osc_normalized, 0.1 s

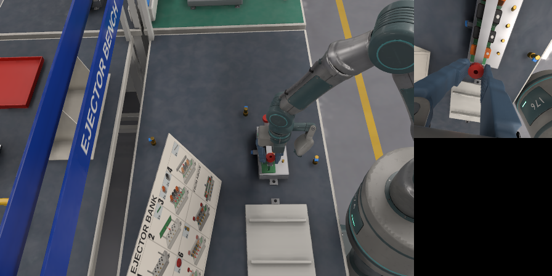R 436 -96 116, 0 0 -100, -99 -11 0, 28. Base. Camera 469 581 1227, 15 -54 -83, -98 -18 -6

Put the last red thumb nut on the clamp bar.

[0.000, 0.001, -0.011, 0.000, 0.000, 0.000, 0.59, 0.000, 0.000, 0.000]
